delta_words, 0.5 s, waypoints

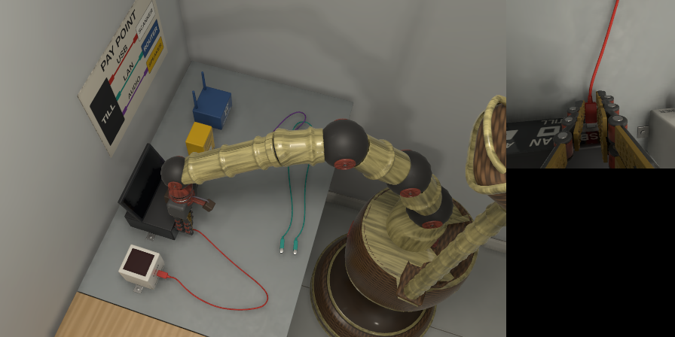R -205 1352 528, -3 99 -11, -31 -11 -94, 16. Camera 1408, -1 88 47, 100 1 0

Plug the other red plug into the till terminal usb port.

R left 5 away 1 tipaway 4 close 7
